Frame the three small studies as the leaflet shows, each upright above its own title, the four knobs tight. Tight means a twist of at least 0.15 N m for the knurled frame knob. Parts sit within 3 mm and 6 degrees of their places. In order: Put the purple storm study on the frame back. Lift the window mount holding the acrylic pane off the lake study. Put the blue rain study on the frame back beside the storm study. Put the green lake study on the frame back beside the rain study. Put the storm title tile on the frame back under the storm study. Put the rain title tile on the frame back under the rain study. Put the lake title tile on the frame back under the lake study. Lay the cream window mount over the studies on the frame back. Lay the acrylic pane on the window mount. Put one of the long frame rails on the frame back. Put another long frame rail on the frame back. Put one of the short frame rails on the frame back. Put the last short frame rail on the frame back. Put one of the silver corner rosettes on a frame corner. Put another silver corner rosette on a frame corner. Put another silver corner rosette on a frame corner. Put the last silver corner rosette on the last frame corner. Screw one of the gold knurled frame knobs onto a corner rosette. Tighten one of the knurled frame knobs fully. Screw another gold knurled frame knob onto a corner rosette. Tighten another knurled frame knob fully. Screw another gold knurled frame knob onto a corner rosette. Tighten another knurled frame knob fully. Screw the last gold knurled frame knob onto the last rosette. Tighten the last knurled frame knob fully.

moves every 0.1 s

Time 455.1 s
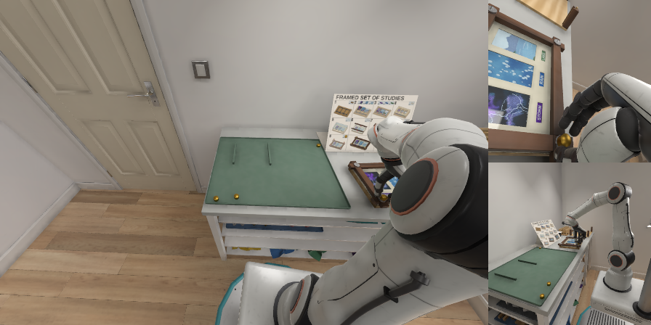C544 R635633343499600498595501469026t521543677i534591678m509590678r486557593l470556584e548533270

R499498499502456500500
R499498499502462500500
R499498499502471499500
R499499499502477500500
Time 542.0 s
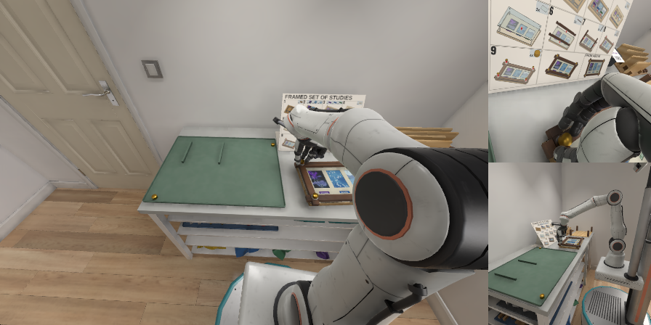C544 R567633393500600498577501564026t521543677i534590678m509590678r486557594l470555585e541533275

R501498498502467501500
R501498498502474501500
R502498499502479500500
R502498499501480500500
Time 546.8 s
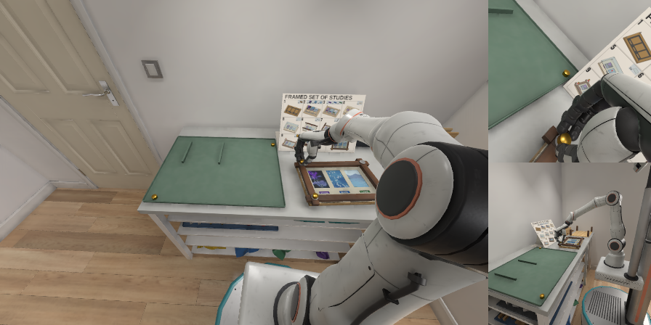C544 R567633393499600499475501597012t521547676i534581678m509582678r485560580l469559573e547534274

R499498499501525499500
R499498499501522499500
R499498499501519499500
R499498499500518498500
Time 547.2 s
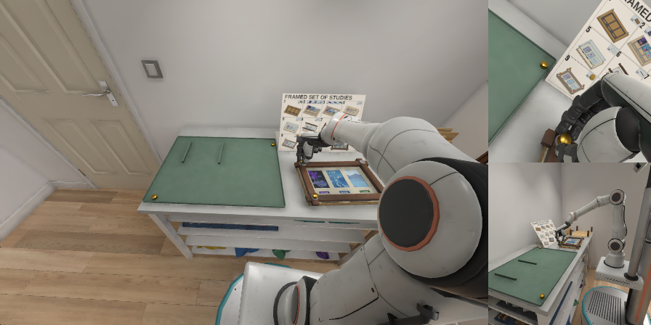C544 R567633393499600499507501600012t521547676i534581678m509582678r485560580l469560572e543533268

R499498499500519499500
R499498499501519499500
R499498499500519499500
R499498500500519499500
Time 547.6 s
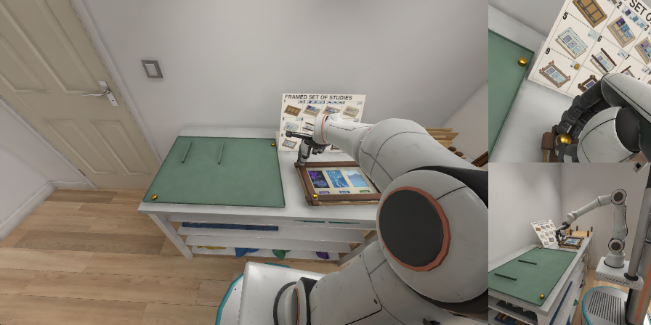C544 R567633393499600500532501595012t521548676i534581678m509582679r485560580l469560572e542532266

R499498500500520499500
R499497500500520499500
R499498500500520499500
R499498500500525499500
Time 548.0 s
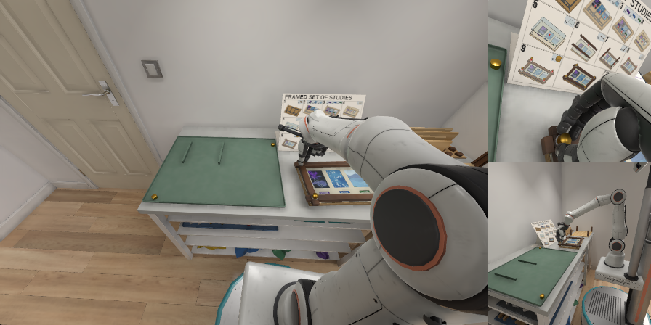C544 R567633393499600500562501578012t521548676i534581678m509582679r485560580l469560572e541532268

R499497500499533499500
R499497500499538498500
R499498501499542498500
R499498501500546499500
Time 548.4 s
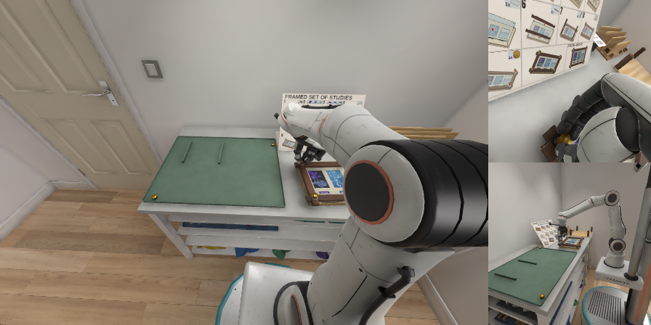C544 R567633393499600501596501529012t521548676i534581678m509582679r485560580l469560572e540534279

R500498500499548499500
R500498500499550499500t503510497m499492496r500501499
R500498500499551499500
R500498500499551500500
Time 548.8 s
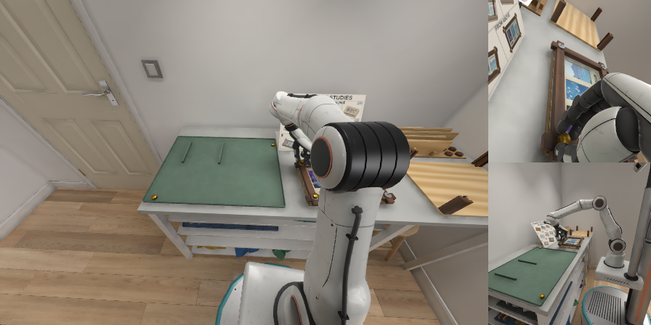C544 R567633393500600501590500456012t522548676i534581678m509582678r486561579l469560572e538542300

R501498500499552500500
R501498499499553500500
R501499499499553501500
R501499499500553501500
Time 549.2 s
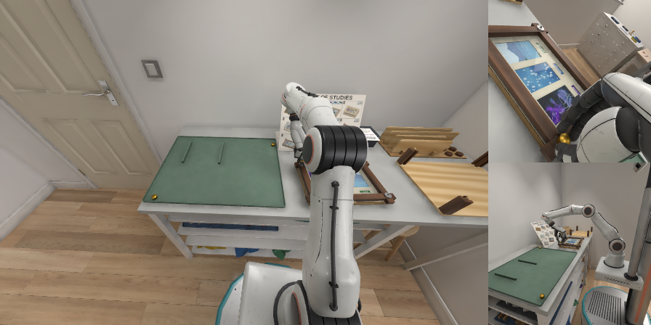C544 R567633392501600500532500405012t522547676i534581678m509581678r486561579l469560572e543556319

R500499499500542501500
R500499499500521501500t501511497m500495497
hold
hold
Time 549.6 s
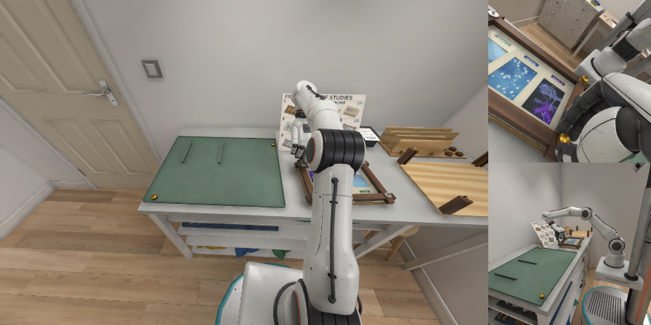C544 R567633393500600500504500400012t522547676i534581678m509581677r486561579l469560572e548562324

Rt500507499i499497499m500496499
Rt500502500i500499500m500499500
Rt500499500i500501500m500501500
Ri500501500
Rt500498499i500502499m500502499
Rt500498500i500502500m500502500
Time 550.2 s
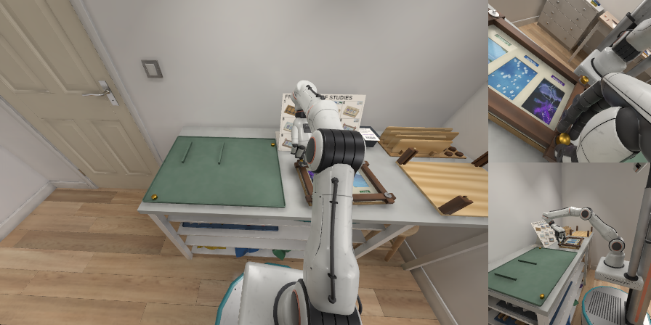C544 R567633393500600500504500400017t522545676i534584678m509583677r486561579l469560572e548562324

Rt500495500i500507500m500507500r500499502l500499502
Rt500497500l500500504
Rt500499500r500497508l500498505
Rr500498506l501497508
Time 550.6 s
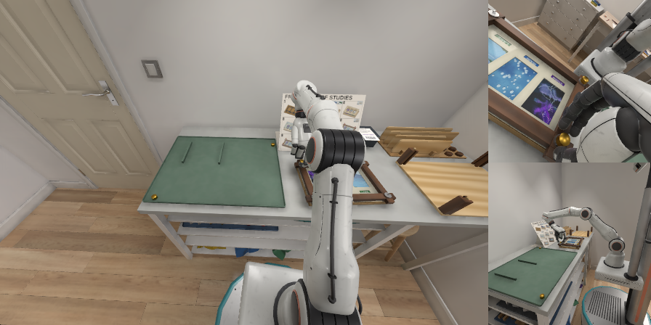C544 R567633393500600500504500400026t522542676i534590678m509590678r486558585l468558577e548562324

R501499499500497500500l501498505
R501499499500478500500t499501500r500500503
R500499499500457500500r500500503l501500502
R499498499500447500500r500500503l501500502
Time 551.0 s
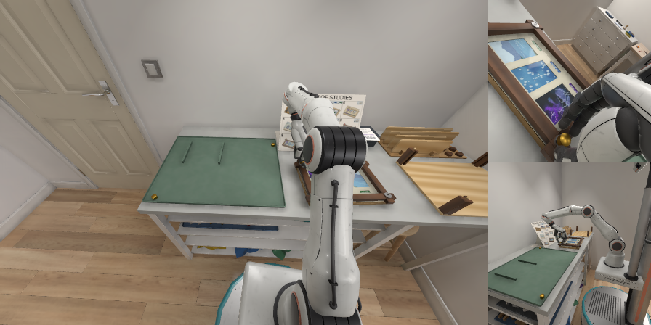C544 R567633393499600500545500411026t521543676i534590678m509590678r486558590l469556582e544557320

R499497500500447500500r500500503l501500502
R499497500500447500500r500500503l500499502
R499498499501448500500r500500503
R500498499501448500500l501499501
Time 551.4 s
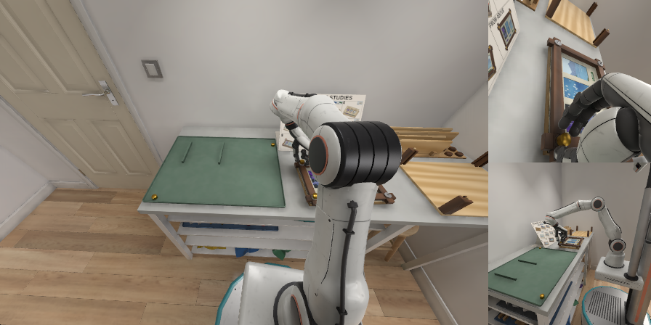C544 R567633393499600499595501469025t521543676i534590678m509590678r486558593l469555584e539544303

R500497499501449500500
R499498499501450500500
R499498498502451500500
R500498498502455500500
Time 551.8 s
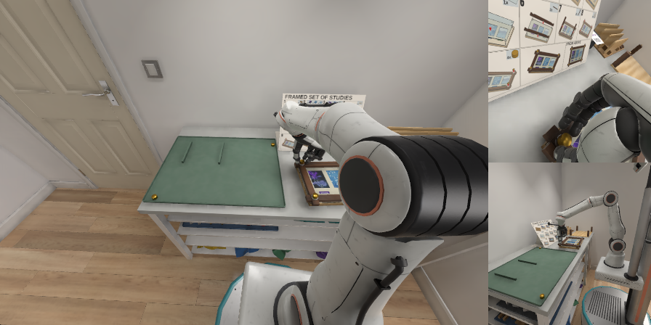C544 R567633393500600498591501542025t521543676i534590678m509590678r486558594l470555585e540535281

R500498498502460501500
R500498498502464501500
R501498498502469501500
R501498499501475501500
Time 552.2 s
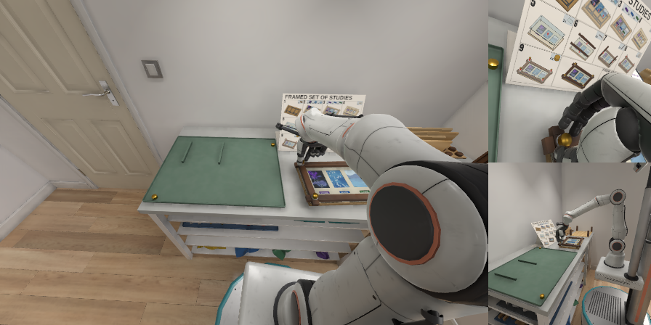C544 R567633393500600498558501581025t521543676i534590678m509590678r486558594l470555585e541533269

R501499499501479501500
R501499499502481501500
R502499499501481501500
R502499499501481500500
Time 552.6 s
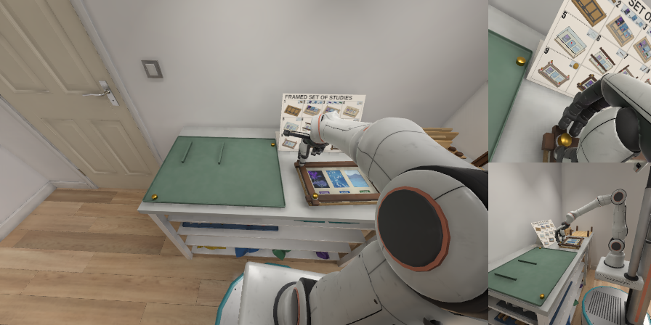C544 R567633393500600499531501595025t521543676i534590678m509590678r486558594l470555585e542532267

R501499499501481501500
R501499498500481501500
R502499499500481501500
R501500500501481501500
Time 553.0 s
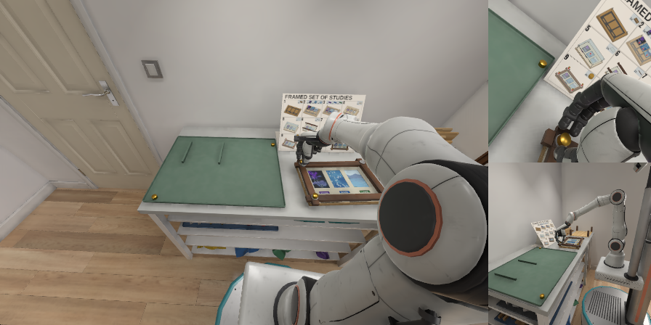C544 R567633393501600499503501600025t521543676i534590678m509590678r486558594l470555585e543533268

R501499500501481501500
R501500499500479501500
R500500499500476502500
R501499500500473502500
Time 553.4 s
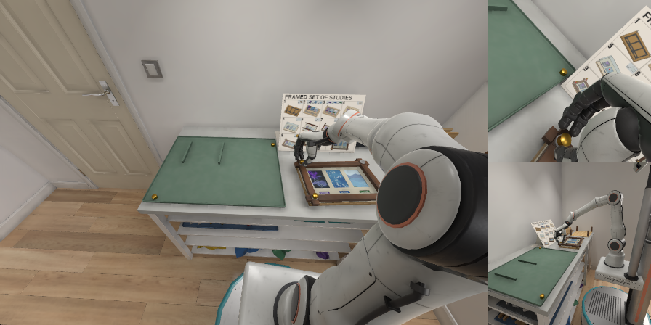C544 R567633393501600500469500595025t521543676i534590678m509590678r486558594l470555585e546533273

R501499500500472501500
R501500499500468501500
R501500499499462502500
R501500499499457502500
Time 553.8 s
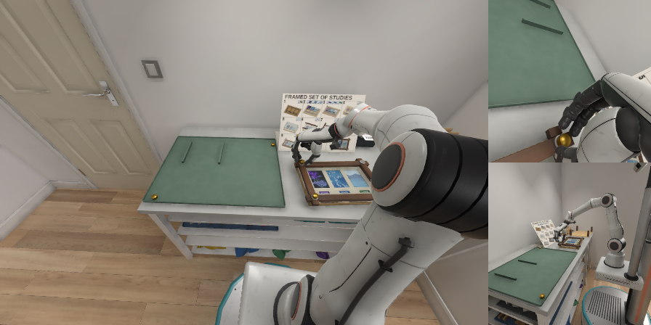C544 R567633393501600501426500567025t521543676i534590678m509590678r486558594l470555585e552536284

R501501500499454502500
R500501500498451501500
R500501499498451501500
R500500499498454501500
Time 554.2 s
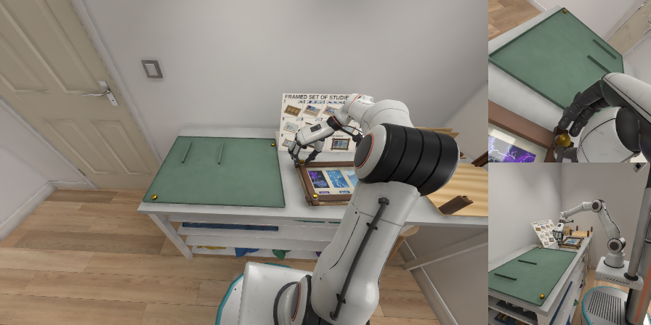C544 R567633393500600502400500501025t521543676i534590678m509590678r486558594l470555585e559546302

R501500500497470501500
hold
R500500499498498500500
hold
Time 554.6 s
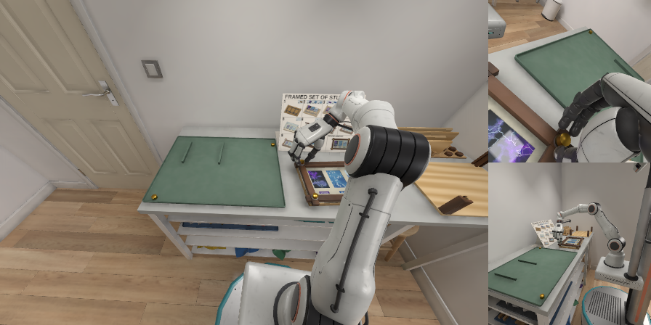C544 R567633393500600501402500482025t521543676i534590678m509590678r486558594l470555585e561552310

hold
Rt500501500i499498500m500499500
Rt500504500i499494500m500496500
Rt500504500m500496500
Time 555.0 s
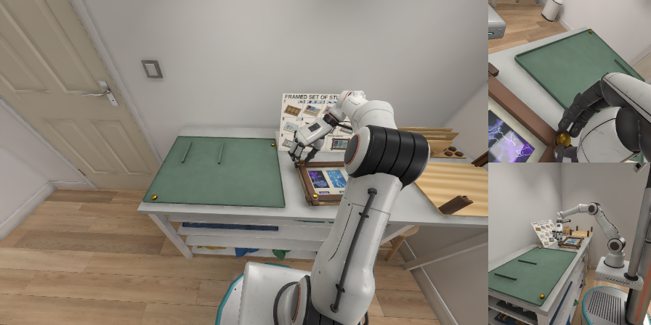C544 R567633393500600500402500482020t521545677i533586678m509587678r486558594l470555585e561552310

Rt500504500i500494500m500495500
Rt500499500i500494500m500495500
Ri500494500m500495500
Ri500499500m500495500
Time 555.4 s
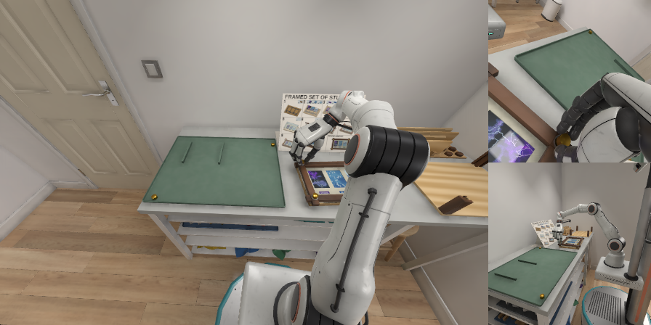C544 R567633393500600500402500482015t521544677i534581679m509582678r486558594l470555585e561552310

Rt500504499i500498499m500500499
Rt501509498i499497498m500499498r500500498l500501498
Rt501510498i499495499r500500496l501500496
R500499499500502500500t501508498i499495499m500497499r500500496l501501496
R500499499500516500500r500500496l501501496
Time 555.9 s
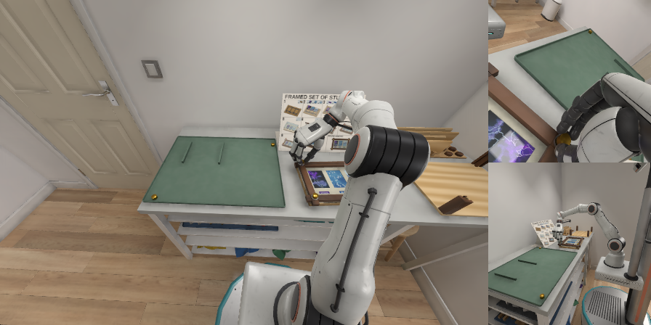C544 R567633393500600500401500483013t521547676i534581679m509582677r486557590l470556581e561552310

R500499499500534500500r500500496l501501496
R500499499501545499500t501508498i499495498r500501496
R500499499501550499500t502509498m500496499r500501496l500501497
R500498498502550499500t502511497i499494497m499496498r500501496l500500497
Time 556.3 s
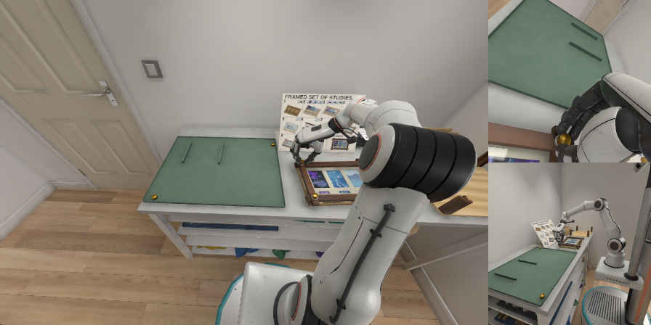C544 R567633393500600498409501542013t521547676i534580678m509582677r486558585l470557577e557542296

R500498498503547499500i499494498r499501496l500501497
R500498498503544499500r499501496l500501497
R499498499502537499500r499501497
R499498499502531499500i498494498r500502498l500501498
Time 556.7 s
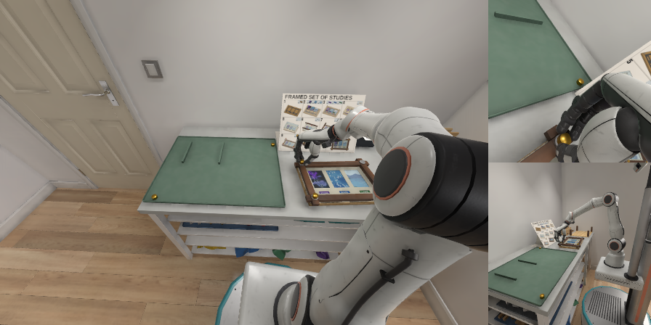C544 R567633393499600498453501588012t520547676i534580678m508582677r486559580l469558573e549535279

R499498499502528499500
R499498499501527498500
R500498499501524498500
R500498499501520498500
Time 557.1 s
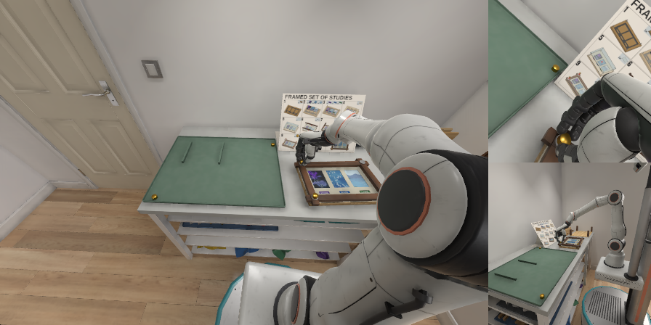C544 R567633393499600499491501600012t520548676i534581678m508582677r486560580l469559572e544533270

R499498499501519499500
R499498500500519499500
R499498500500519499500
R499498500500519499500
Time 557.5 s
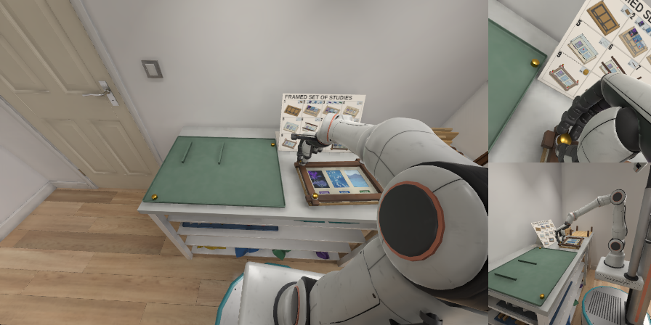C544 R567633393499600499520501598012t520548676i534580678m508582677r486560580l469559572e542532267

R499498499500519499500
R499498500500519498500
R499498500500519498500
R500498500500519499500
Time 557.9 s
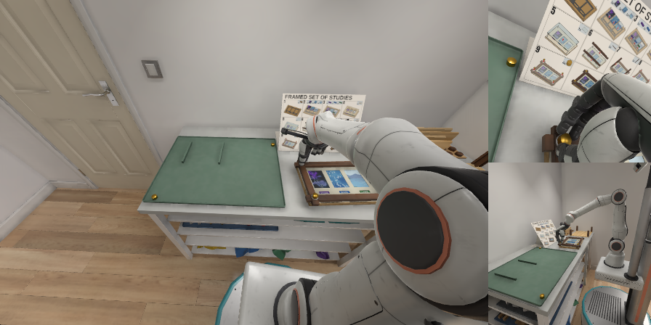C544 R567633393499600500548501588012t520548676i534580678m508583677r486560580l469559572e541532267

R500498500500521499500
R500498500500528499500
R500498500500534499500
R500498500499539499500t504509498i499493498m500495498
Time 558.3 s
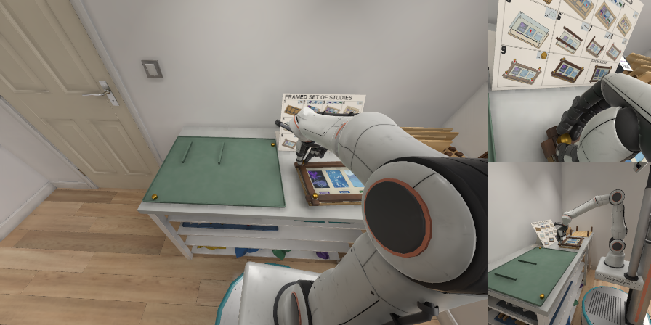C544 R567633393499600501579501561012t520548676i534580678m508583677r486560580l469559572e541533272

R500498500499543499500
R500498500499547498500
R500498500498550499500
R500499500498551499500
